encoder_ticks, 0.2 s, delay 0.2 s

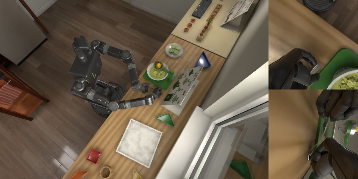R joints 74 12 -52 42 95 -56 -119, 725 -36 14, 72 25 -65, -35 93 -4, 0, tips 21 44 80, 17 46 124, 6 43 75, -10 40 67, -22 39 60. L joints 96 -8 -94 55 68 -98 -68, 585 3 55, 58 69 -43, 28 33 90, 26, tips 15 -26 125, 24 -67 126, 6 -67 125, -10 -40 66, -21 -39 59. Torso joints 245. Base. Camera 707 -600 1387, -17 37 -92, 97 24 -8
2895,2182,1457,2531,3132,1413,691,0,21,44,80,17,46,124,6,43,75,-10,40,67,-22,39,60,3141,1951,982,2670,2819,931,1271,26,15,-26,125,24,-67,126,6,-67,125,-10,-40,66,-21,-39,59,245,0,0,2048

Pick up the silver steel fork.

2894,2181,1458,2528,3132,1412,689,0,21,44,80,16,51,125,6,43,75,-10,40,66,-22,39,60,3136,1959,980,2665,2814,940,1262,26,15,-26,125,24,-67,126,6,-67,126,-10,-41,65,-22,-39,59,245,0,0,2048
